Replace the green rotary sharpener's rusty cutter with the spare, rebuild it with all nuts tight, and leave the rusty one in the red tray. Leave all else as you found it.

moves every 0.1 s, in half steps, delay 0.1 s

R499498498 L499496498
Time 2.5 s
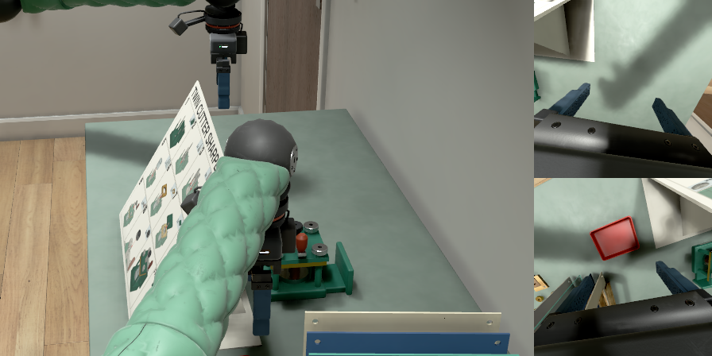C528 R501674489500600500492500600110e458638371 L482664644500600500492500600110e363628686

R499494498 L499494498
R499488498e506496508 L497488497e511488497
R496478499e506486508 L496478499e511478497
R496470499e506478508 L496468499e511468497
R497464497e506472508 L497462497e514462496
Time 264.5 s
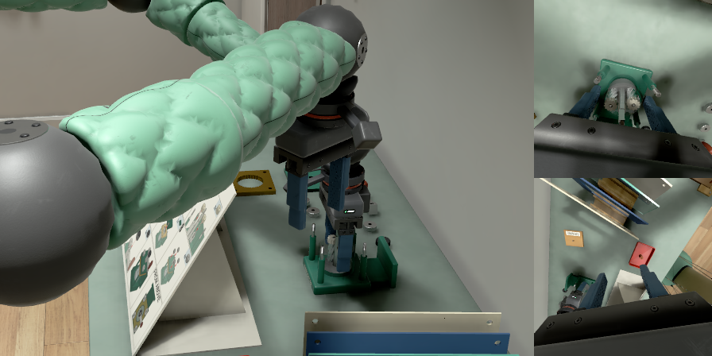C528 R518637484500600500429500430058e459571371 L533701563500600500484500599076e439606639

L498424499
L496406505e504466501
L493400523e494458513
L488410548500500500504
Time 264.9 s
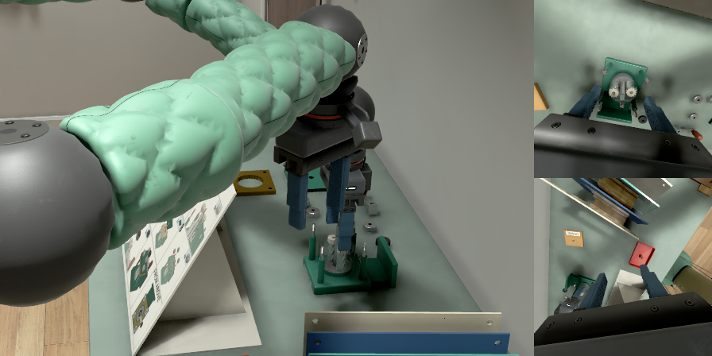C528 R518637484500600500429500430058e459571371 L533689563500600500484500599076e438600642

L481440578
L476472599
L473490609e455500547
L475492610500500500505e456496543
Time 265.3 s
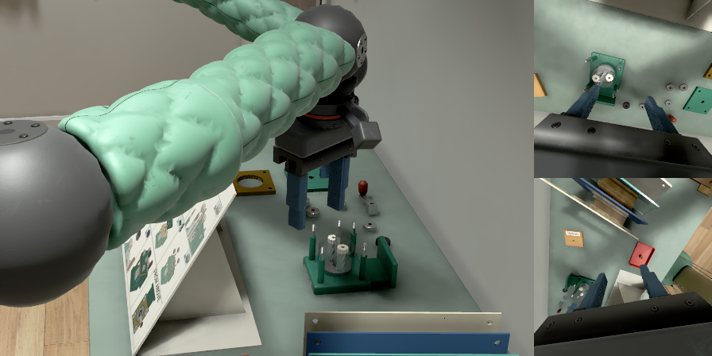C528 R518637484500600500429500430058e459570371 L530676577500600500484500599080e429594652

L475492610e459498538
L475494605
L472494607
L472492608502500501505
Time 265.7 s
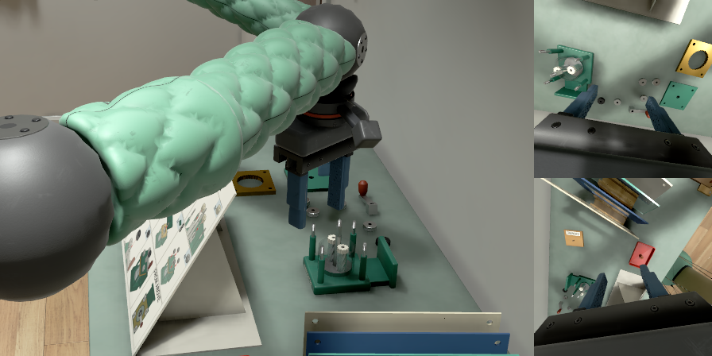C528 R518637484500600500429500430058e459570371 L525675600500600500484501599085e417592663

L468490607e455502532
L461492601500500500505e453498532
L448494597e443500535
L434494589500500500506e439500536
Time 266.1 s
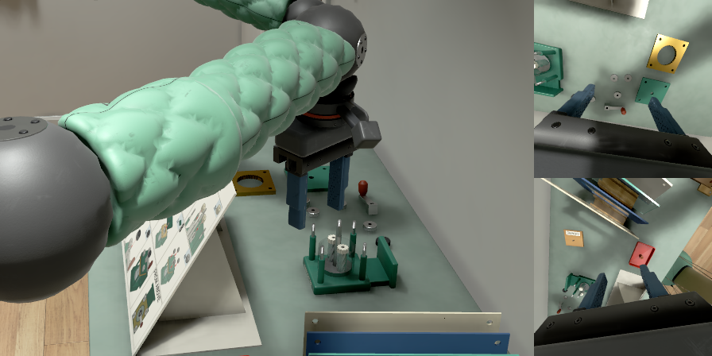C528 R518637484500600500429500430058e459571371 L520675619500600500484500599095e404592672

L419502574
L412512563502500501503
L423540548
L440568532
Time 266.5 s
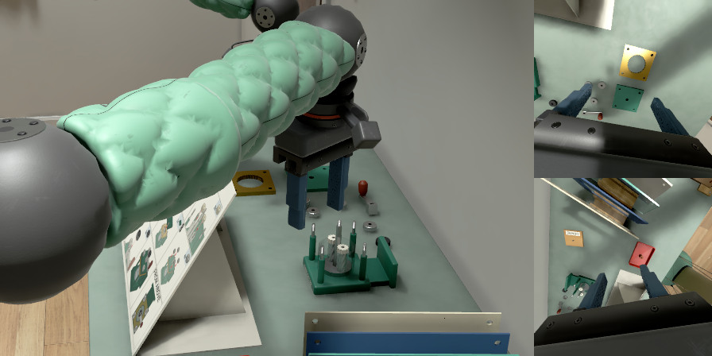C528 R518637484500600500429500430058e459571371 L504675638501600500484500599104e386591682

L466582517
L486572506e519522491
L496554501e529516488
L496534499
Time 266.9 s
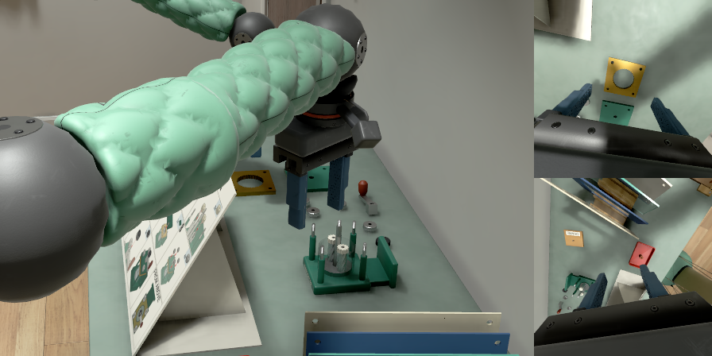C528 R518637484500600500429500430058e459571371 L496689643500600500484500599104e381596684

L496514499
hold
hold
hold
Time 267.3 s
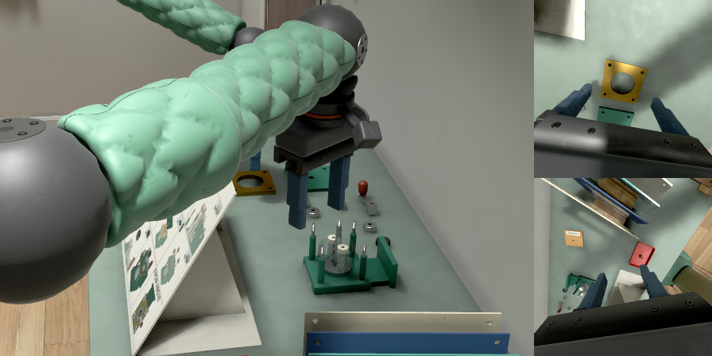C528 R518637484500600500429500430058e459571371 L495696644500600500484500599104e382597683

hold
hold
L499496496
L499496496
